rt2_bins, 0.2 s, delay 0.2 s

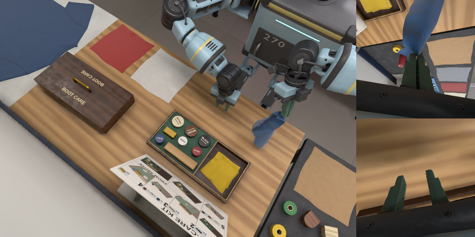R 401 -88 100, -1 14 -99, -1 99 14, 35. L 421 116 309, 28 34 -90, -83 55 -5, 2. Base. Camera 926 -31 969, -37 -19 -91, -56 82 6

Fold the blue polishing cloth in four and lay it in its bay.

0 128 128 128 128 128 128 175 129 128 129 139 125 123 244 128 128 128
